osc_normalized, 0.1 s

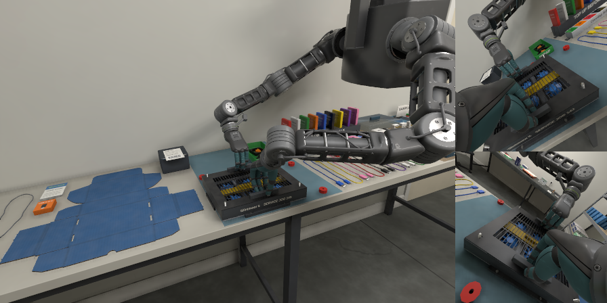R 569 81 861, 0 0 -100, -22 97 0, 6, tips 14 36 124, 19 57 126, 4 57 125, -12 57 122. L 525 277 863, 0 0 -100, -22 97 0, 7, tips 14 -35 124, 21 -55 126, 4 -57 126, -13 -57 122. Base. Camera 712 952 1292, -10 -92 -38, -99 13 -6

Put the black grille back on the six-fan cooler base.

[0.000, 0.000, 0.000, 0.000, 0.000, 0.000, 1.00, 0.000, 0.000, 0.000, 0.000, 0.000, 0.000, 0.000, 0.000, 0.000, 0.000, 0.000, 0.000, 0.000, 0.000, 0.000, 0.000, 0.000, 0.000, 1.00, 0.000, 0.000, 0.000, 0.000, 0.000, 0.000, 0.000, 0.000, 0.000, 0.000, 0.000, 0.000, 0.000, 0.000, 0.000]
